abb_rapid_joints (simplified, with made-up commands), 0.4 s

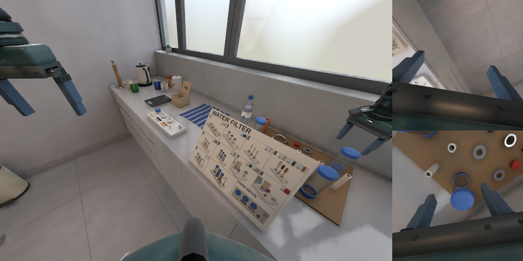R joints 106 66 -113 52 -80 88 -115, 470 -605 213, -1 0 -100, 99 16 -1, 78. L joints 143 61 -114 103 -60 108 -138, 379 316 420, 0 0 -100, 0 100 0, 110. Torso joints 423. Base. Camera 115 -1 563, 79 -1 -62, -1 -100 0
T_ROB_R: MoveAbsJ [106.0,66.2,-112.5,51.8,-80.0,88.3,-115.2], v10, fine, tool0;
T_ROB_R: g_MoveTo 77.9;
T_ROB_L: MoveAbsJ [143.4,60.9,-113.7,103.1,-60.3,107.7,-138.5], v10, fine, tool0;
T_ROB_L: g_MoveTo 110.0;
Set_torso [422.5];
Set_base [0.0,0.0,0.0];

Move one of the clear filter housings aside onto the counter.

T_ROB_R: MoveAbsJ [99.7,58.7,-111.0,31.2,-77.2,88.0,-135.9], v300, fine, tool0;
Set_base [0.2,0.1,0.0];
